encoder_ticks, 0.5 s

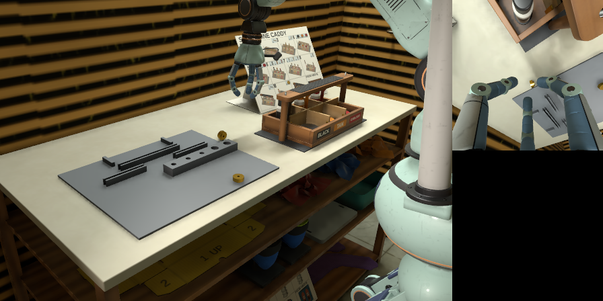R joints 3 34 84 7 54 -125, 551 -7 146, 0 9 -100, -47 88 8, 38, tips 0 -28 147, 23 13 147, -23 13 147. Torso joints 271. Base. Camera -284 920 527, 64 -64 -43, -70 -71 2
2082,2431,3009,2123,2666,625,38,0,-28,147,23,13,147,-23,13,147,271,0,0,2048

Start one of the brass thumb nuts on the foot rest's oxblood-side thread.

2035,2470,3009,2079,2615,860,47,0,-32,147,27,15,147,-27,16,147,271,0,0,2048
